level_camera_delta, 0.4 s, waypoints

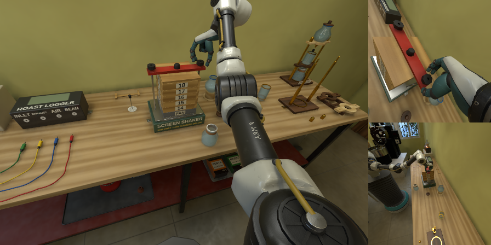R 90 302 702, 0 100 0, -78 0 62, 49, tips 15 15 125, 24 79 125, 7 79 125, -10 40 66, -21 39 60. Base. Head -42 40. Camera 602, 4 69 72, 100 -6 0

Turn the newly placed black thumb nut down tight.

R500500500500500500488t500506500i500493500m500493500r500500500l500500500 B500500500
